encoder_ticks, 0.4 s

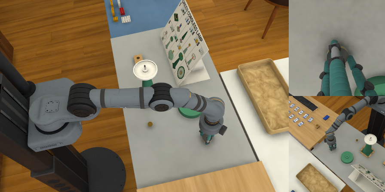R joints 7 3 86 41 -16 61 53, 709 -111 22, 1 0 -100, -99 -17 -1, 44. Torso joints 864. Camera 420 -563 1244, 2 53 -85, 98 -19 -10
2133,2082,3022,2515,1862,2748,2652,44,864

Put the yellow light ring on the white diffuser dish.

2075,2113,2799,2846,1901,2618,2718,35,864
